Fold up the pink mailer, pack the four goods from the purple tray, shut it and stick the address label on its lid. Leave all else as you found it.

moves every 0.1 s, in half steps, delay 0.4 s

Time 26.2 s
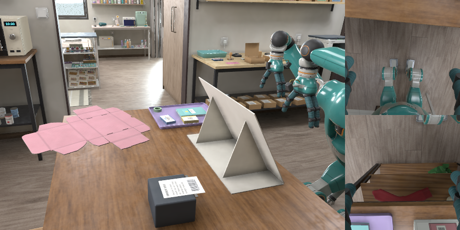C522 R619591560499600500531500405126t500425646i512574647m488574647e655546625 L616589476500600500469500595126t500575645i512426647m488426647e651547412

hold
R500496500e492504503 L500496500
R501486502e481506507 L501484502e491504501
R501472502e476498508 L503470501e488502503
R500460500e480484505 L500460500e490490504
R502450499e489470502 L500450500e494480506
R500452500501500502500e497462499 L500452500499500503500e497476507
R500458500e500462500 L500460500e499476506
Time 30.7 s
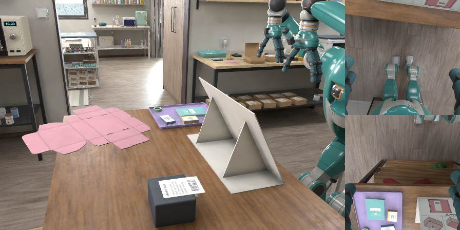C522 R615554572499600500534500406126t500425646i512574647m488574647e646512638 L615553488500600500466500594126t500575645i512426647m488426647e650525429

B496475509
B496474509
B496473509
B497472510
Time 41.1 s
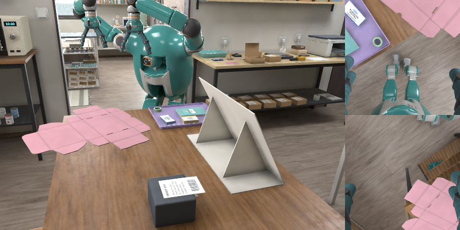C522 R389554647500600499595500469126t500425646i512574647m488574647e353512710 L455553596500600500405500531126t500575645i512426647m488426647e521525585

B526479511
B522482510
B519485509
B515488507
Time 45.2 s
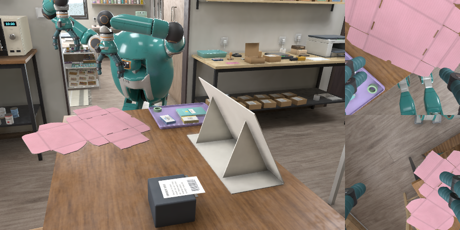C522 R362554615500600499598500479102t500439645i512558647m488558647e322512676 L430573557501600500411501546102t500561646i512442647m488442647e502528566

Rt500503500i500499500m500499500 L488578451498528501500i500500499m500500499
Rt500506500i500491500m500491500 L489572455497526499500t500495500i500508499m500508499
Rt500501500i500498500m500498500 L492544472497518499500t500500499i500501500m500501500
Rt500503500 L496514490t500500499i500501500m500501500
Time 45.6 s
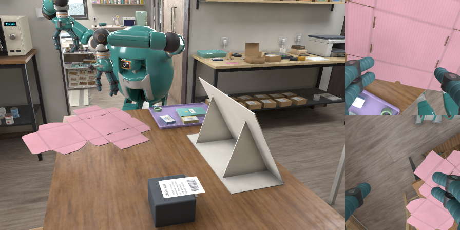C522 R362554615500600499598500479083t500448645i512548646m488548646e322512676 L427592545502600499426502567082t500552646i512453647m488453647e498539564

Rt500507500i500495500m500495500 Lt500489499i500508500m500508500
Rt500518499i500486499m500486499 Lt500498500i500499500m500499500
Rt500502500i500499500m500499500
Rt500495500i500506500m500506500
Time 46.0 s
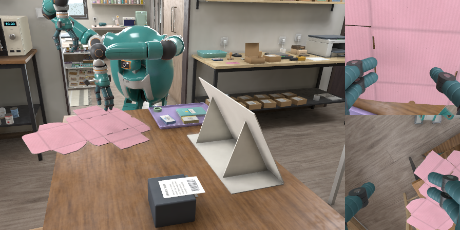C522 R362554615500600499598500479073t500452646i512543647m488543647e322512676 L425604537502600498438502578073t500547646i512457646m488457646e494547564

R498502497498502501500t500491500
R496502493494506501500
R495502489492510503500
R493504485490514504500e501498506
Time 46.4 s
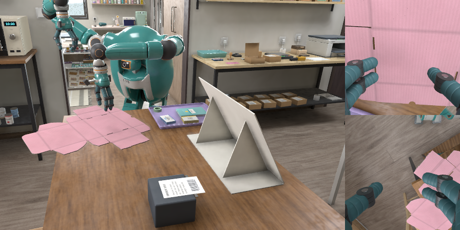C522 R362554615500600499598500479058t500462645i512537646m488537646e322512676 L425604537501600498438503578070t500544645i512457647m488457647e494547564

R491504482489516505500e503498508
R489502479484518505500e500502507
R487502475482520504500e496504509
R485502472479522504500e496504509
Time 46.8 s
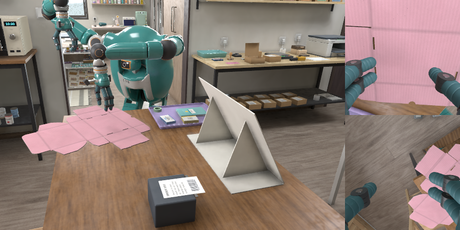C522 R361555613498600495596501473072t500455645i512544646m488544646e322513677 L425604537501600498438503578072t500545645i512456646m488456646e494547564

R484502467476526503500e497506511
R484500463472528501500e497508511
R483496461469528500500e496508512
R485492460467528499500e496508512 L500498500
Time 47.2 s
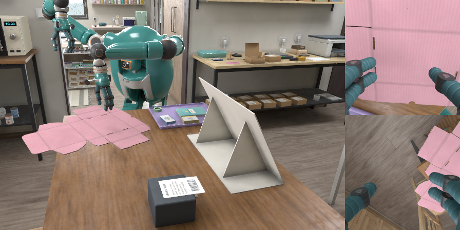C522 R358555608494599485592500462072t500455645i512544646m488544646e322513678 L425604537501600498438503578072t500545645i512456646m488456646e494547564

R486490459466528498500e493510511
R487486456462526495500e494512513
R489480455460524492500e494512513
R494478457458524489500e494512513
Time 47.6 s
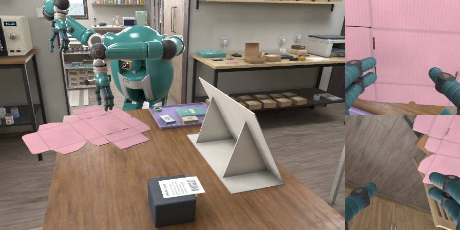C522 R355555600488594468583491445072t500455645i512544646m488544646e321514681 L425604537501600498438503578072t500545645i512456646m488456646e494547564

R500474458456522485500e494512513
R507468458454518483500e494514513
R514464458453514477500e495516510
R524468455454510467500e491518505
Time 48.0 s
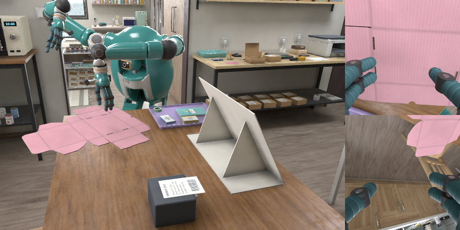C522 R351551589483580443568468434073t500455645i512544646m488544646e320516683 L425604537501600498438503578072t500545645i512456646m488456646e494547564

R534474453458504455500e490516499
R542484450465500444500e490514492
R549492451473496437500e491514485
R553496456480490433500e489516483
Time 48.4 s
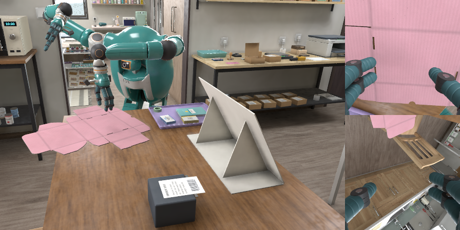C522 R353544580484562423554441441073t500455645i512544646m488544646e319520685 L425605537501600498438503578072t500545645i512456646m488456646e494547564

R558494464483486431500e489516483
R562494475487482430500e491514482
R566502485496478429500
R570502495502474431500
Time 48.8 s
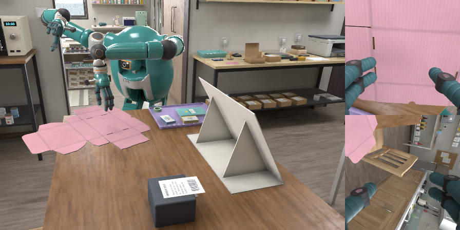C522 R362540569504542410524412460073t500455645i512544646m488544646e317523682 L425604537501600498438503578072t500545645i512456646m488456646e494547564

R576504505506466433500
R588500514506454442500
R600494521500444458500
R606496531495436473500
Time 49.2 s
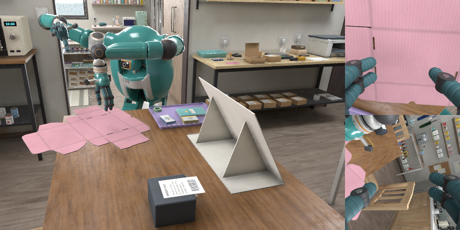C522 R378539563537523410474409466073t500455645i512544646m488544646e314527678 L425604537501600498438503578072t500545645i512456646m488456646e494547564

R605506544491434489500
R602520555484432505500
R590528555477438516500
R581536556471442525500
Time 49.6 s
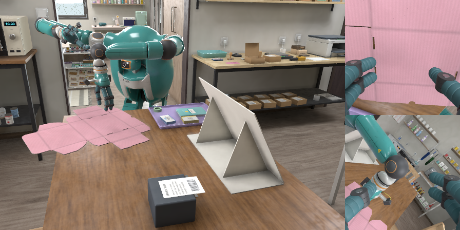C522 R397539567568506427456423453073t500455645i512544646m488544646e312532669 L425604537501600498438503578072t500545645i512456646m488456646e494547564

R571546555468444529500
R560556552468446532500e526510420
R551568548470448535500e530508423
R540576541473452536500e533502428
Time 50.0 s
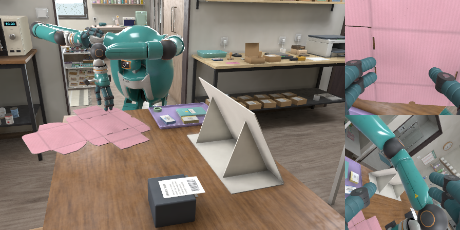C522 R419542578594502467483418446073t500455645i512544646m488544646e313536652 L425604537501600498438503578072t500545645i512456646m488456646e494547564

R529580536472454538500e536496433
R518582529471456541500e540496435
R509582518472460543500e540496440
R501580509472464543500e542492446
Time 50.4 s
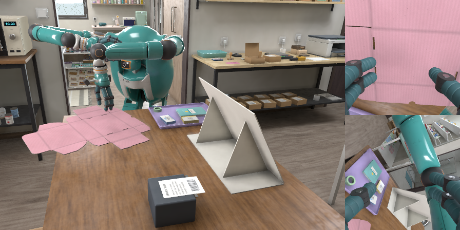C522 R434557592596525509527408470073t500455645i512544646m488544646e318538635 L425605537501600498438503578072t500545645i512456646m488456646e494547564

R494576499474468542500e544490449
R488570488474470542500e548488452
R486562481473472540500e546484457
R483558476473476540500e547484462
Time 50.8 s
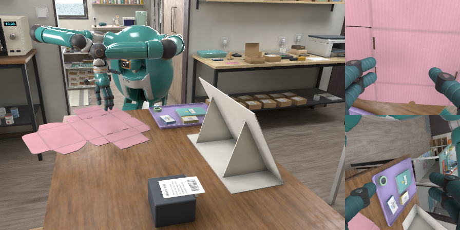C522 R436576598577557529558419503073t500455645i512544646m488544646e326538621 L425604537501600498438503578072t500545645i512456646m488456646e494546564

R482548471474480537500e543486466
R483540468475482536500e542488469
R482532464476484534500e540488473
R482528464477486531500e539492476
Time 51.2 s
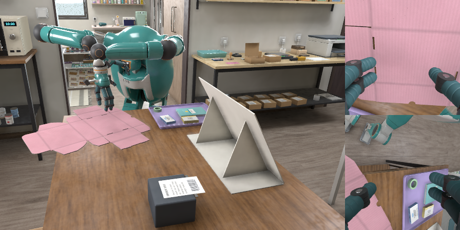C522 R434590596553579531574439529073t500455645i512544646m488544646e336536610 L425605537501600498438503578072t500545645i512456646m488456646e494547564

R485518465477488528500e533486482
R486514466478490525500e534486483
R490508469480492522500e529488487
R492506472484492519500e527496486
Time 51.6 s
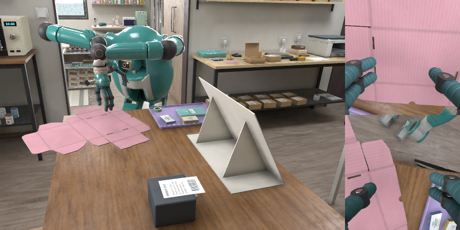C522 R428600587522596518581472550073t500455645i512544646m488544646e346533604 L425605537501600498438503578072t500545645i512456646m488456646e494547564

R493506474484494517500
R494502478487496513500
R496502486492496510500
R498500489494498506500
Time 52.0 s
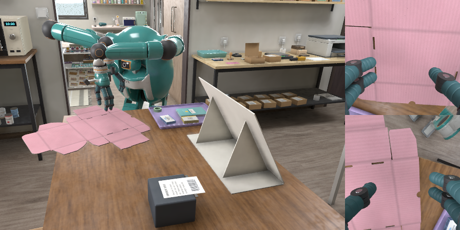C522 R425603580506600506581492558073t500455645i512544646m488544646e353531600 L425604537501600498438503578072t500545645i512456646m488456646e494547564

R499500494496498505500
hold
hold
R500532500 L500532500
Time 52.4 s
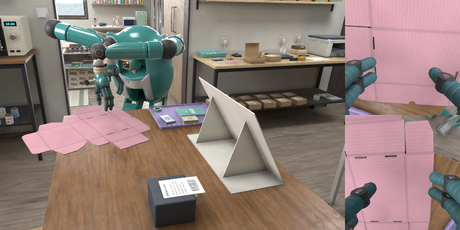C522 R424604575495600496578507562073t500455645i512544646m488544646e357530598 L425604537501600498438503578072t500545645i512456646m488456646e494547564

R499566498 L499564498
R499580498 L499580498
R499574498499502498500 L500572496
R498562501 L499562498501502502500
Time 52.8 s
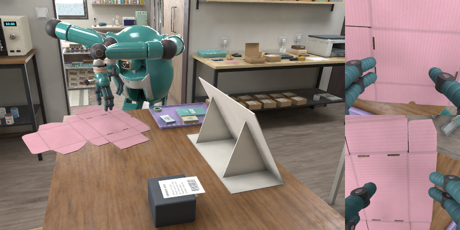C522 R423603574493600495578509562073t500455645i512544646m488544646e358529598 L425604537501600498438503578072t500545645i512456646m488456646e494547564

R500550500 L500550500
R500538500 L500536500500500500500
R500528500 L500526500
R500514500 L500514500
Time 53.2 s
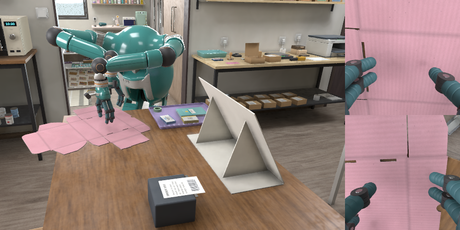C522 R423619574493600495578509562073t500455645i512544646m488544646e358538595 L425619537502600498438503578072t500545645i512456646m488456646e494555564

R500504500
hold
hold
R500504500 L500506500
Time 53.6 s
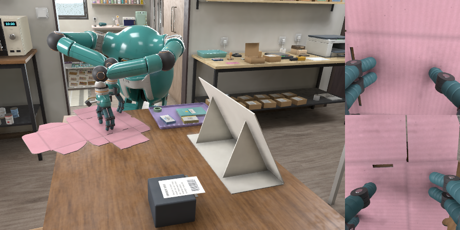C522 R423628574493600495578509562073t500455645i512544646m488544646e359544594 L424628537501600498438502579072t500545645i512456646m488456646e493559564

R500508500
hold
L500506500
hold
Lt500500501
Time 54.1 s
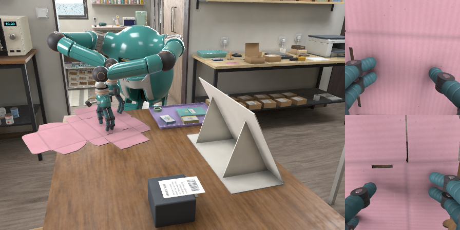C522 R423629574493600494578509562072t500455645i512544646m488544646e359544594 L424628537501600498438502579072t500545645i512456646m488456646e493560564

Ri500501501
hold
Rm500501501
R499506498
Lt500501500
R492508498498496501500 L500508500499496498500
R485508498498492501500 L499508498499490498500
R477508498499488503500 L498506497499486498500
R472508496499484503500m500499500 L495506496499484498500
R466508495499480503500 L493506497499482498500
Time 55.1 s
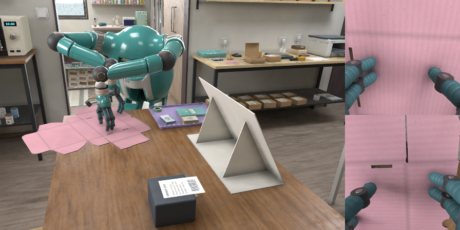C522 R423629574494600495578508562072t500455645i512544647m488544647e359545594 L424628537500600499438501579072t500545646i512456646m488456646e493560564

R464508492499480503500i500497500 L493506497497478499500
R463508490499478503500i500496500m500498499 L495506496497476499500
R460508489499476503500i500495500 L495506496499476498500
R460508489498476504500i500495501m500498500 L495506496499476498500
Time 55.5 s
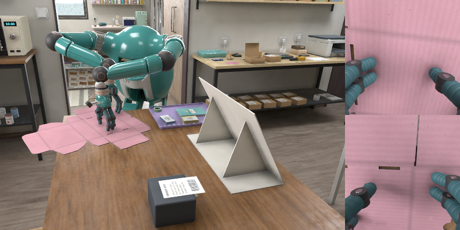C522 R420629574495600494573508568075t500455645i512547647m488546647e355544596 L424628536501600499432501573073t500546645i512456646m488456646e493560564

R461506486497476502500i500494501 L493506497499476498500
R460506485498476501500i500492501e479490515 L494506499499476498500
R460508485498476501500i500491501m500501500e477492516 L494506499499476498500t500499500
R464508484497476502500i500490501 L496506500501476497500
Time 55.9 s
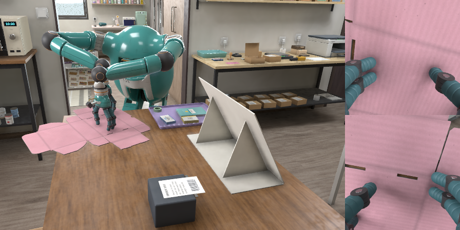C522 R413629572496600494561507579074t500455645i512548646m488544646e350544599 L423628536501600499421501561073t500546645i512456646m488456646e491560564

R464508484498478504500i500490501 L496506500501478497500
R467508485498480504500 L494506499499480498500
R470508486497482502500i500492500 L494506499499482498500
R474508488497484502500i500493500 L494506499499484498500
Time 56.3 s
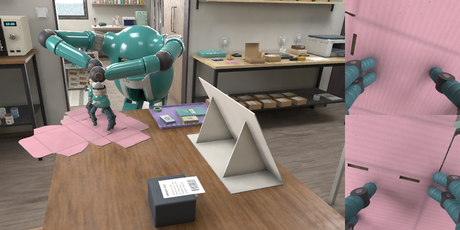C522 R406629569498600493546507588074t500455645i512548646m488544647e344542602 L422628535501600499411501546073t500546645i512456646m488456646e490560564

R479508489498488501500 L494506499499488498500
R488508491498492501500 L497506499499492498500
Ri500497500 Lt500501501
Ri500498500m500499500
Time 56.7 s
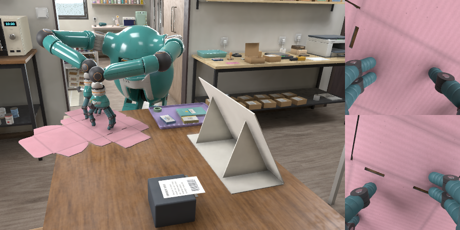C522 R400629567498600493533508594072t500455645i512543647m488544647e341542605 L421628536501600500406501533072t500545645i512456646m488456646e489561565

Ri500499500 Lt500502501
R496504500i500500501
R500482504497504502500m500498501
R508462516495508503500i500501501 L501506497t500503500
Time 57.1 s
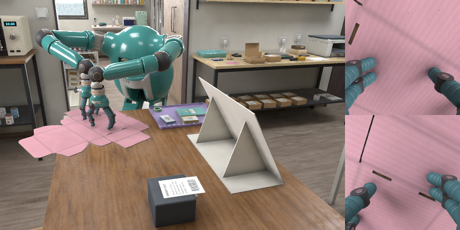C522 R398629565498600493527508596071t500455645i512541646m488545646e340543606 L420628536501600499404501527071t500544646i512456646m488456646e488561565

R524468535492518503500i500503500
R537488552491528505500 Lt500503500
R545498561490530506500m500500499
R546498563488532507500e543490471
R542500561488532507500e554492466
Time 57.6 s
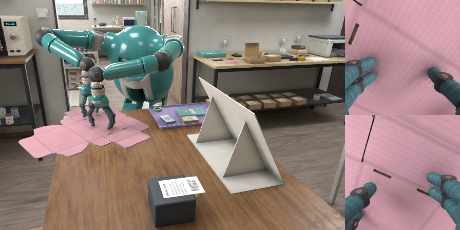C522 R398625567497600491530510595071t500455645i512541647m488544647e339540607 L420628536501600499404501527071t500544646i512456646m488456646e488560565

R542500561491532508500m500501500e560498463 Le493494500
R540504557491532505500e565508464 Lt500503500
R535512549491528505500e562512467
R521528530495518503500
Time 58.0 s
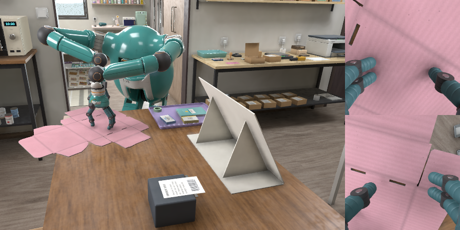C522 R407623579490598484549519585072t500455645i512543647m488543646e345538603 L420628536501600499404501527072t500545646i512456646m488456646e488561565

R504534507
R489528490
R482518483
R479508485500496500500 Lt500502500
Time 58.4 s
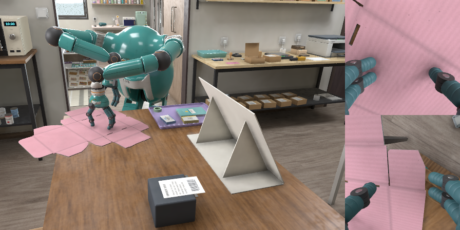C522 R416624592481596479565528570072t500455645i512543647m488544646e359539595 L420628536501600499404501527073t500546646i512456646m488456646e488560565

R479502492500490500500
R475500494500486500500
R469500488500486500500
R466500486500484500500i500500499m500499500 Lt500499500
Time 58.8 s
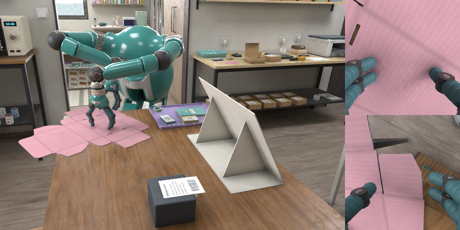C522 R415629591480596479567529568072t500455645i512543647m488544646e359543594 L420628536501600499404501527073t500546645i512456646m488456646e488560565

R463500485500482500500m500498500e462488526
R462500484500480500500e457484529
R460500480500478500500e461486531 Lt500498500
R459502479500478500500i500498500m500497500 Lt500497500
